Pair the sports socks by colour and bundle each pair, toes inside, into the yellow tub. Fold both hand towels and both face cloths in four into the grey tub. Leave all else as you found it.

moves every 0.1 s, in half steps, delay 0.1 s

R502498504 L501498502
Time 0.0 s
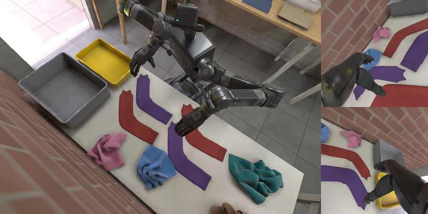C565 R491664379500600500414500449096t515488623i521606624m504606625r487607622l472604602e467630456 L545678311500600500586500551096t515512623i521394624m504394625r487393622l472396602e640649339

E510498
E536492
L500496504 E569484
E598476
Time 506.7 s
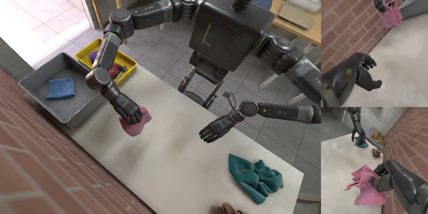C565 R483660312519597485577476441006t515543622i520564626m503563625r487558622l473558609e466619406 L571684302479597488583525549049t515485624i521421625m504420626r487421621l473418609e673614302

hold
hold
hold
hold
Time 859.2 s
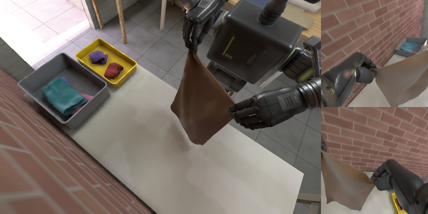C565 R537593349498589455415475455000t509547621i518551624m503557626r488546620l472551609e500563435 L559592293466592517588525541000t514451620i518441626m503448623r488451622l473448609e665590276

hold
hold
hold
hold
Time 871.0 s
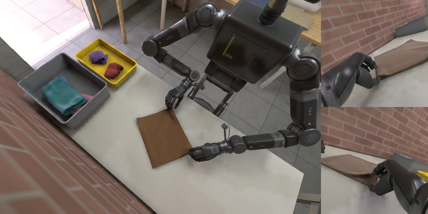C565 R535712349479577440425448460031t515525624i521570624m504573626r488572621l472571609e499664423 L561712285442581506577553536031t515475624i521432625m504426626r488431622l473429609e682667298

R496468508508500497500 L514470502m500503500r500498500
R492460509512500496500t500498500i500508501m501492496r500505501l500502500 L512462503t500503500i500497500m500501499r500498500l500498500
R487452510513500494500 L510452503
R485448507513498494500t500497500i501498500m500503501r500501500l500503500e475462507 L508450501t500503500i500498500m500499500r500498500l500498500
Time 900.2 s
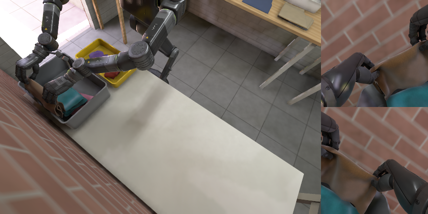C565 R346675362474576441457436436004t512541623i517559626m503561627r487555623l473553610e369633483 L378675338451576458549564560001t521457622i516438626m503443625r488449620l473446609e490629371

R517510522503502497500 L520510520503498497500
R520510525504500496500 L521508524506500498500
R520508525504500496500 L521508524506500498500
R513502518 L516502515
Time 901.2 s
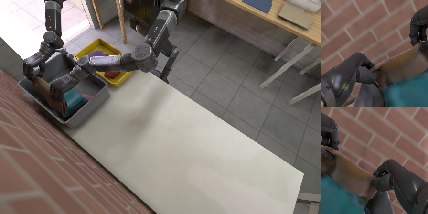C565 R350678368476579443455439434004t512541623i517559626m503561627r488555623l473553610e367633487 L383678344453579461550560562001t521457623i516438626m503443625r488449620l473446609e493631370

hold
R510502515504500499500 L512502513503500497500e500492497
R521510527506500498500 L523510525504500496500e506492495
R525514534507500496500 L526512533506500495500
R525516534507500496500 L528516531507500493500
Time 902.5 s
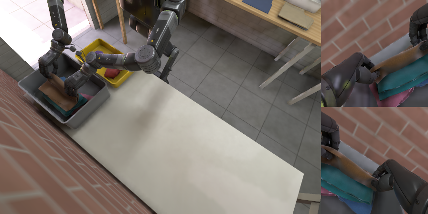C565 R360690382485589457450456426005t512540623i517559626m503560627r488554622l473553610e364630494 L393690358464589473556544570002t522458623i516439626m503444625r488449620l473447609e497632368

R509522510507500496500 L511522509509500495500
R509520510507500496500 L509520508506500495500
R508520509507500496500t507533483m502487494 L507516507504500496500e494500502
R505516506504500496500 L505516506504500496500
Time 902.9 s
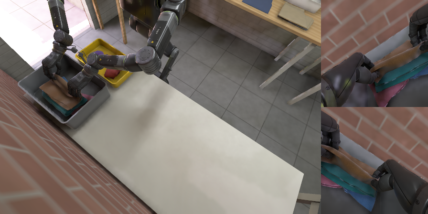C565 R362695384488592462448462424005t512539623i517558626m503560627r488554622l473553610e364631493 L395695360467592478558539572002t522458623i516439626m503444625r488449620l473447609e497633368

R504516504503500497500 L505514503504500496500
R504512504503502497500 L505514503
R503506503
hold
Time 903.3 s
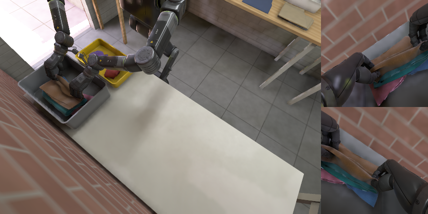C565 R362699385490593464447464423005t512539624i517558626m504560627r488554622l473553610e365632493 L395699361469593480559536573002t522458623i516439626m503444624r488449620l473447609e497634369

hold
hold
R503498503t506530485i503480492 L504500502t498473486i504522492m501508497r500499501l500499500
Rt505518493i503488495m500492496r500499499l499503500 L505500503t496486494i504516495m501503499r500496501l499496500
R504498504t502501499i501498498m500498498r500505499l499508500 L507500505501500499500t494502500i503505498m501498500r499492502l499492500
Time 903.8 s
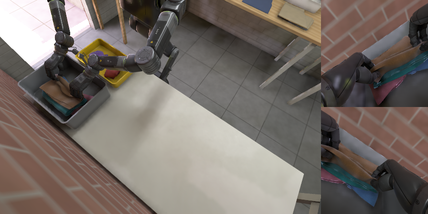C565 R362699385490593464447465423005t515539624i522558626m505560627r488554622l473553610e365632493 L396699361469593480559536573002t523458623i518439626m503443625r488448620l473447609e497634369

R507498505501498499500t500497500i498500499r500505500 L505498506t492506501i502502499m501498500l500494500
R505498506t500492500i499504499m500503498r500509500l499509500 L504498504503500500500t490510501i502498499m500494500r500492501l500493500
R505496506t501496500i500502500m500501499r500504500l501504500 L505498506t491505500i502500499m500497500r500497500l500496500
R505496506501500499500t501492500i500507500m500506500r500506500l501507500 L507498505501500499500t494508499i501495499m500492500r500494500l500493500
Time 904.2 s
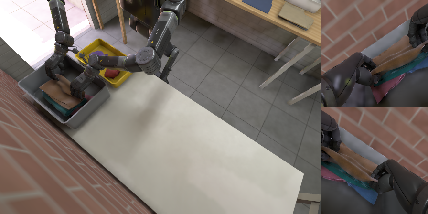C565 R363699386491593465447466422014t515532624i521561625m504561625r488562622l472563610e365631493 L396699362469593481559534573015t516468625i521438625m504439625r488439622l472438609e497634369

R505496506t500496500i500504500m500504500r500503500l501504500 L507498505t497505499i500498500m500497500r500497500l500497500
R505498506503500500500t500495500i500506500m500506500r500506500l500506500 L507496505501500499500t499509499i500494500m500495500r500493500l500493500
R507498507503500500500t500499500i500502500m500502500r500503500 L508496506503500497500t502503500r500496500l500496500
R507496507503500497500t500498500i500503500m500503500r500504500l500504500 L508496506503500497500i500496500m500497500r500496500l500495500
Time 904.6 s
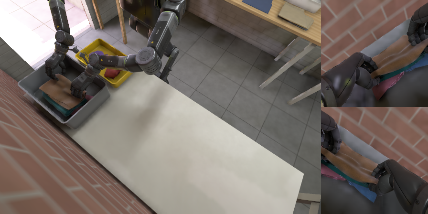C565 R363699388491594466447467422026t515526624i521567625m504567625r488567622l473569610e364631494 L397699363470594482559533574028t512476624i521434625m504433625r488433622l472431609e498634368

R506494510503500497500t500498500i500503500m500503500r500503500l500503500 L509494508503500497500t503500500i500497500m500497500r500497500l500497500
R506492510504500496500t500497500 L509492508503500497500t502500500
R506490510506500498500t500497500i500502500m500502500r500502500l500502500 L509490508504500496500t501501500i500498500m500498500r500497500l500498500
R506488510504500499500e497482500 L509488508
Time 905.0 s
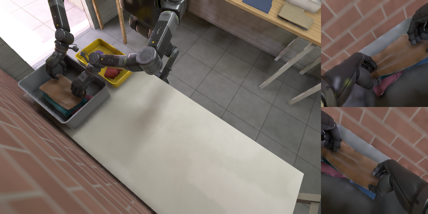C565 R365698390494595469446470421032t515524624i521570625m504570625r488571622l472572610e364629495 L399698364472595484560530574032t515477624i521430625m504430625r487430622l473427609e498633368

R506486510503500497500t500498500i500502500m500502500r500502500l500503500e497484500 L510486505503500497500t500502500i500498500m500498500r500498500l500498500
R504484510t500498500r500502500e497486503 L510484505m500498500l500498500
R502480509t500497500i500503500m500503500r500503500l500503500e497486505 L510480505t500503500i500497500m500497500r500498500l500497500
R501472507e497484505 L510472502r500498500
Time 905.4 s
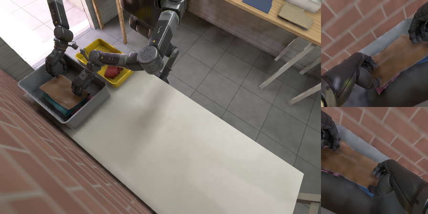C565 R365696392495595471446473420036t515521624i521572625m504572625r488573622l472575610e363626496 L400696365474596486560527575036t515478624i521428625m504428625r487427622l473425609e499631367

R501466507t500497500i500503500m500503500r500502500l500502500e495478510 L508466501t500503500i500497500m500497500r500497500l500498500
R502462509 L510464502
R501460510t500497500i500502500m500502500r500503500l500503500 L511460501t500503500i500497500m500497500r500497500l500497500e509474492
R496456514i500502500m500502500r500503500 L517456498501500501500l500497500e513470491
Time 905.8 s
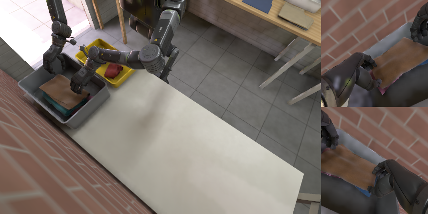C565 R365689393495595471446472421042t515518624i521575625m504576625r487575622l472577610e362622498 L402689366474595486560527575042t515481624i521425625m504424625r487424622l473423609e501628366

R492452518t500497500i500502500m500502500r500503500l500503500 L520452496t500503500i500497500m500497500r500497500l500497500
R487448525499500499500t500497500i500504500m500503500r500503500l500503499 L527448492503502503500t500504500i499497500m500497500r500497500l500497500
R481440527496498498500i500503500 L535442488501502504500
R477434534495498497500t500496500i500504500m500504500r500504500l500504500 L542436484502502506500t500504500i500496500m500497500r500496500l500496500
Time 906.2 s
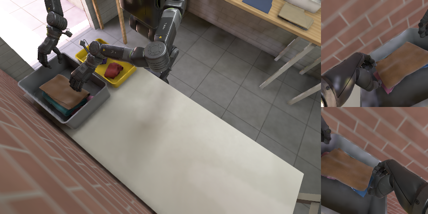C565 R362679397495595470446472421049t515515624i521579625m504578625r487579622l472581609e361616503 L406679364472595487560528575049t515485624i521421625m504421625r487421622l473419609e506622363

R472430538493498495500t500498500i500502500m500502500r500502500l500502500e499460557 L547430480502502506500i500498500r500497500l500498500e562462485
R468426542495498494500t500495500i500504500m500505500r500504500l501502500 L552426478502502506500t500504500i500496500m500496500r500496500l500497500e567458488
R469428541496498496500r500503500l500503500 L551428479502502506500r500497500l500497500e566464493
R481452527497498497500l500503500 L533452486e543478497
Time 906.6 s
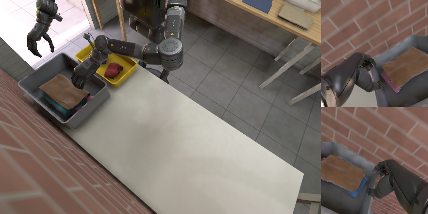C565 R356665405499594466446471421057t514511624i521583625m504583625r487583622l473584609e360608515 L416665360468594489560530574057t515489624i521417625m504417625r487417622l473415609e519614361

L513482494501500501500e516492500
R499496501 L500498500e500500500
R500502500
hold
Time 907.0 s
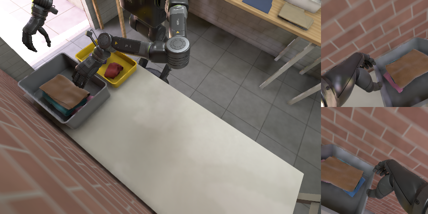C565 R354661407500594465446471421060t514509624i521584625m504585625r487584622l472587609e361605520 L419661359467594490560530575059t514490624i521416625m504416625r487415622l473413609e525612360

hold
hold
R504496502 L506496500
hold
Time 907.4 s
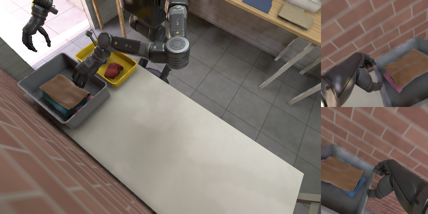C565 R354661407500594465446471421060t514509624i521584625m504585625r487584622l472587609e361605520 L419661359467594489560530575059t514490624i521416625m504416625r487415622l473413609e525612360

hold
L503498500
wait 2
R505490514t501498500i500503500m500502500r500503500 L514492506501500501500t501503500i500497500m500497500r500497500l500499500
R507484529499500499500l500502500 L526484511t501502500i500498500m500498500r500498500
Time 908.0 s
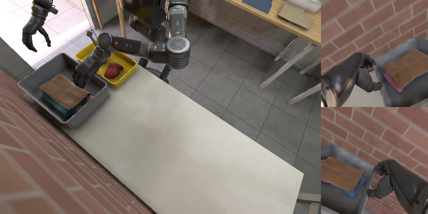C565 R354661407500594465446471421060t514509624i521584625m504585625r487585622l472587609e361605520 L419661359467594490560530575059t515490624i521416625m504416625r487415622l473413609e526612360

R508480536t500495500i500505500m500504500r500505500l501502500 L535480515t500505500i500495500m500495500r500496500l500497499
R509480535t500498500i500502500m500502500r500502500l500503500 L535480515501502501500t500501500i500499500m500499500r500499500l500499500
R508482533t500495500i500504500m500505500r500504500l500503499 L533482513t500505500i500495500m500495500r500495500l500495499
R506484534499498499500t500498500i500502500m500502500r500502500 L533484513t500502500i500499500m500499500r500499500l500498500e530486500
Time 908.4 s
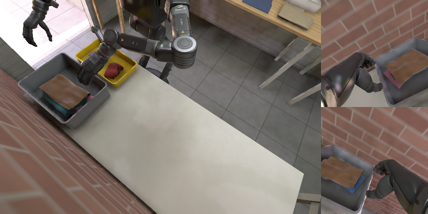C565 R356657414501593464446470421068t515506624i521588625m504588625r487589622l472590609e361604527 L426657362465593491560530575067t515494624i521412625m504412625r487412622l473410609e531611360

R506482534t500494500i500505500m500505500r500505500l500505498 L532484515t500506500i500494500m500494500r500494500l500495498
R506482534t500498500i500502500m500502500r500502500l499505498 L532482515501500501500t500501500i500499500m500499500r500499500l500499500
R508480533499500499500t500494500i500505500m500506500r500505500l499507497 L532480515t500506500i500494500m500494500r500494500l500495498
R508482533t500498500i500502500m500502500r500502500l499504498 L533482513t500502500i500499500m500499500r500499500l500499500
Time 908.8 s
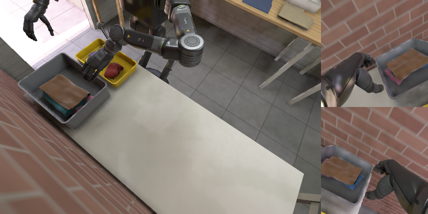C565 R356654421502593464446470421077t515501624i521593625m504593625r487593622l473592608e363605535 L432654365465593491560530575075t515498624i521408625m504408625r487407622l473406607e537609361

R508482533t500494500i500506500m500506500r500506500l500506497 L533482513t500506500i500494500m500494500r500494500l499495498
R508482533t500498500i500503500m500502500r500503500l499506498 L533482513501502501500t500501500i500499500m500498500r500498500l500499499
R505482533499500499500t500495500i500505500m500506500r500506500l499508496 L533484513t500506500i500494500m500493500r500494500l500495498
R505482533t500498500i500502500m500503500r500503500l499506497 L533484513t500502500i500499500m500498500r500498500l500498499
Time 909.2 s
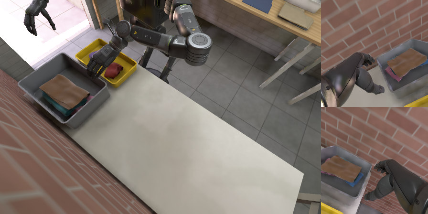C565 R357651428502593463446470421088t515496624i521598625m504598625r487598622l473596606e366606543 L438651368464593492560530574085t515503624i521403625m504403625r487402622l472403606e544608362

R508482533500498497500t500495499i500504499m500506500r500505500l500505497 L532482515501500501500t500506500i500497501m501494500r500494500l500496498
R508482533t500498500i500502500m500502500r500502500l500503499 L532482512t500502500i500498500m501498500r500498500
R507482532t500495499i500505499m500505500r500505500l500504498 L532482512t500505499i500494499m500494500r500494499l500496498
R507484532 L529484512e526490509
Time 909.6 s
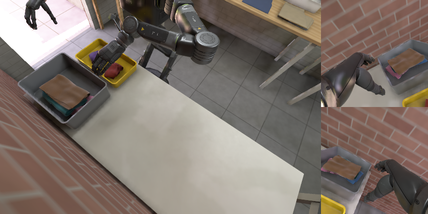C565 R358647435504593463446471421096t515491624i521603625m504603625r487603622l472603603e369608550 L445647371463593492559530575096t515509624i521398625m504398625r487397622l472398604e551608364

R504490520499500499500 L519490507503500500500i500497499e519490507
L508496503
R501500499
hold
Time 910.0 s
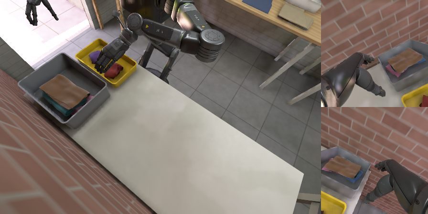C565 R359646439504592462446470421096t515488623i521606624m504606625r487607622l472605602e371609555 L448646373463593493559529575096t515512623i521396625m504394625r487393621l472396602e555606365

hold
hold
R499498499 L499498499
L499500499
hold
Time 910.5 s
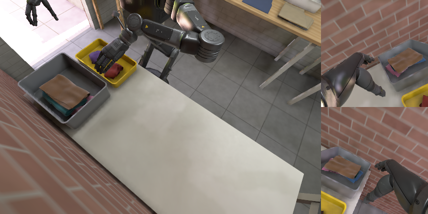C565 R359646438505592462446470421096t515488623i521606624m504606625r487607622l472605602e371609555 L448646373463593493560529575096t515512623i521396625m504394625r487393621l472396602e554606365

hold
L501498499
hold
hold
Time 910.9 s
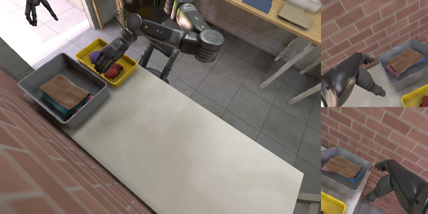C565 R359646438505592462446470421096t515488623i521606624m504606625r487607622l472605602e371609555 L447646372463593493560529575096t515512623i521396625m504394625r487393621l472396602e554606365

hold
hold
hold
hold
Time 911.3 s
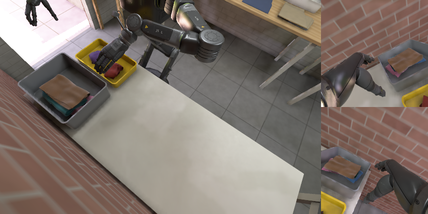C565 R359646438505592462446470421096t515488623i521606624m504606625r487607622l472605602e371609555 L447646372463593493560529575096t515512623i521396625m504394625r487393621l472396602e554606365

hold
hold
hold
hold
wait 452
done
